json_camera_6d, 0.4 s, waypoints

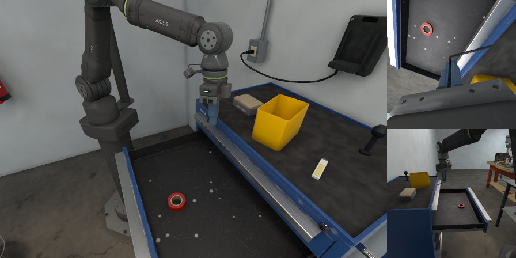R 61 -28 566, 4 87 49, 39 -46 80, 4. Camera 594, -1 -81 -58
{"arm": {"position": [0.061, -0.028, 0.566], "rotation": [-0.920, -0.162, 0.356, 0.389, -0.464, 0.796], "gripper": 0.004}}

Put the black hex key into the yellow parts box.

{"arm": {"position": [0.159, -0.091, 0.531], "rotation": [-0.774, -0.258, 0.579, 0.633, -0.353, 0.689], "gripper": 0.000}}
